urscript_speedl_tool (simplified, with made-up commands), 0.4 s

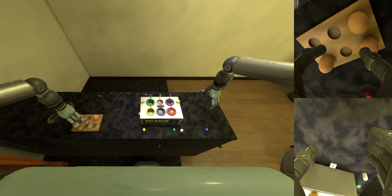R 430 581 426, 2 100 0, 42 -1 -91, 77, tips 0 -49 145, 23 47 147, 0 46 147, -23 47 146. L -485 621 303, 5 100 -3, -84 6 55, 51, tips 0 35 145, 23 -103 129, 0 -34 146, -23 -103 129. Base. Head 0 52. Camera 1611, 0 79 62, 100 0 0

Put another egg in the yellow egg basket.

right: speedl(in_tool([-0.001, -0.001, 0.000, 0.00, 0.00, 0.00]), a=5)
right: rq_move(97)
right: set_thumb([0.000, 0.000, 0.000])
right: set_index([0.000, 0.000, 0.000])
right: set_middle([0.000, 0.000, 0.000])
right: set_ring([0.000, 0.000, 0.000])
left: speedl(in_tool([0.051, 0.064, 0.014, 0.00, 0.00, 0.00]), a=5)
left: rq_move(151)
left: set_thumb([0.000, 0.000, 0.000])
left: set_index([0.000, 0.000, 0.000])
left: set_middle([0.000, 0.000, 0.000])
left: set_ring([0.000, 0.000, 0.000])
set_base([0.000, 0.000, 0.000])
set_head([0.00, 0.00])
